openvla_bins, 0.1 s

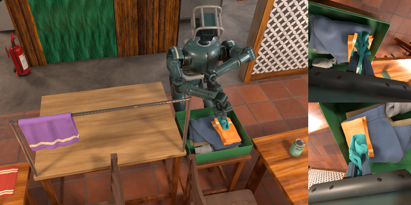R 439 92 1826, 26 54 80, -93 36 6, 12. L 411 -2 1913, 29 77 57, 94 -33 -4, 13. Base. Camera 2242, 1 -72 -69

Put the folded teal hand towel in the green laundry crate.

127 138 132 128 126 129 18 126 138 133 127 126 131 18 128 128 128
